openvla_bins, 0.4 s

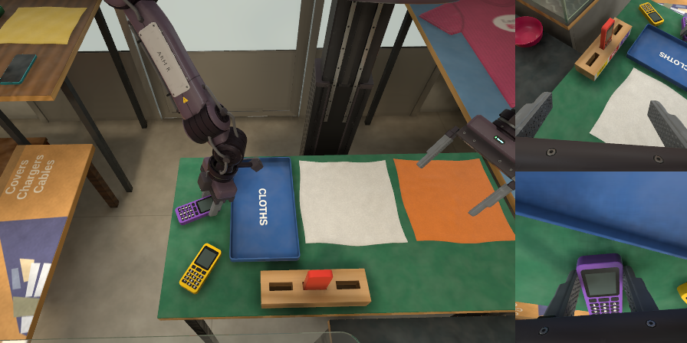R -124 81 848, -31 65 69, 41 75 -52, 47. L 351 25 602, -59 70 40, -51 -71 49, 110. Base. Camera 1539, 0 -57 -82

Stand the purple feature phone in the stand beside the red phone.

128 124 122 128 129 128 83 128 128 128 128 128 128 255 128 128 128
